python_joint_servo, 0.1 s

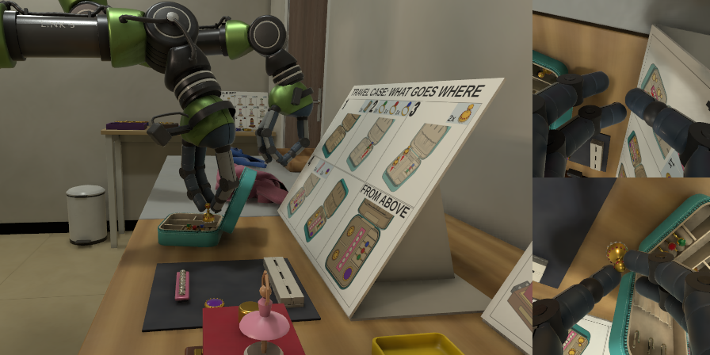R joints -25 5 89 -29 -72 -109, 517 -56 887, 3 17 -99, -77 63 9, 6, tips 0 -9 146, 12 10 147, -12 18 146. L joints -2 18 78 0 -67 -157, 607 165 923, -17 -25 -96, 94 26 -23, 5, tips 0 12 145, 12 -18 147, -12 -2 143. Torso joints 762. Base. Camera 633 -632 1040, -6 98 -20, 100 7 3
right.servo_j([-0.430, 0.079, 1.546, -0.513, -1.250, -1.898])
right.gripper.move(0.006)
right.move_thumb(0.000, -0.009, 0.146)
right.move_index(0.012, 0.010, 0.147)
right.move_middle(-0.012, 0.018, 0.146)
left.servo_j([-0.039, 0.310, 1.355, 0.005, -1.165, -2.748])
left.gripper.move(0.005)
left.move_thumb(0.000, 0.012, 0.145)
left.move_index(0.012, -0.018, 0.147)
left.move_middle(-0.012, -0.002, 0.143)
torso.move(0.762)
base.move(0.000, 0.000, 0.000)

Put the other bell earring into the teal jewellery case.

right.servo_j([-0.588, 0.073, 1.555, -0.555, -1.334, -1.759])
right.gripper.move(0.000)
right.move_thumb(0.000, -0.005, 0.144)
right.move_index(0.012, 0.004, 0.144)
left.move_middle(-0.012, -0.003, 0.143)
